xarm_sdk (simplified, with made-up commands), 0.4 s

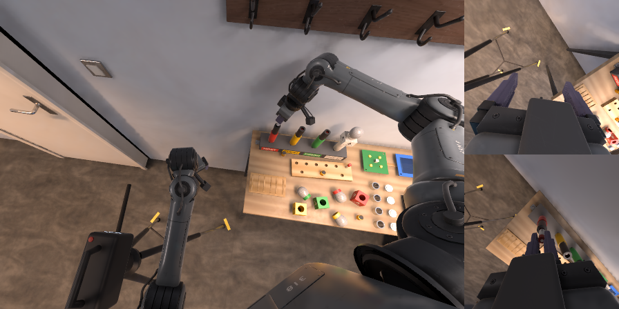R 470 -433 260, 15 4 -99, 29 -96 0, 13. L 462 -11 241, 12 0 -99, 0 -100 0, 94. Base. Camera 207 -30 966, 31 -19 -93, -53 -85 0
right.set_servo_cartesian([469.6, -433.0, 259.5, 179.9, -8.8, 17.1])
right.set_gripper_position(120)
left.set_servo_cartesian([461.8, -11.5, 240.8, 179.9, -6.9, -0.1])
left.set_gripper_position(850)
base.move(0.0, 0.0, 0.0)

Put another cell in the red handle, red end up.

right.set_servo_cartesian([470.3, -432.5, 247.1, 180.0, -7.4, 17.0])
right.set_gripper_position(94)
left.set_servo_cartesian([461.6, -11.6, 240.8, 180.0, -6.9, -0.1])
base.move(-0.1, -0.2, 0.0)
